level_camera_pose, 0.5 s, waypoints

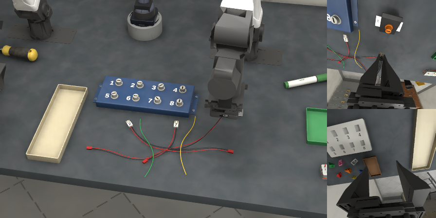R -449 884 942, 0 100 1, 98 0 -20, 75. L 117 929 878, -3 99 -10, 98 2 -18, 10. Camera 1000, -2 72 69, 100 3 0
R388721485500600501598500480075 L529732470497599490598502482010

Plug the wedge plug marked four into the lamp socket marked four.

L532733479502599511598500482000
